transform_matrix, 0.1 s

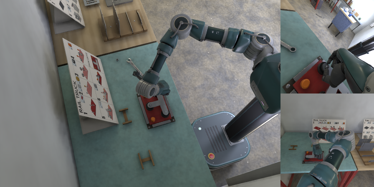R 475 -216 51, 0 0 -100, -94 -34 -1, 8, tips 17 31 106, 18 63 108, 6 44 74, -10 41 66, -21 39 59. Base. Camera 731 291 1245, -12 -40 -91, -96 29 0
matrix: 0.335 -0.942 0.005 0.475 -0.942 -0.335 0.002 -0.216 0.000 -0.005 -1.000 0.051; gripper: 0.008; thumb: 0.017 0.031 0.106; index: 0.018 0.063 0.108; middle: 0.006 0.044 0.074; ring: -0.010 0.041 0.066; little: -0.021 0.039 0.059
base: 0.000 0.000 0.000

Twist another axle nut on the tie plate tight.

matrix: 0.368 -0.930 0.009 0.476 -0.930 -0.368 -0.008 -0.217 0.011 -0.006 -1.000 0.051; middle: 0.006 0.044 0.073; little: -0.021 0.039 0.060
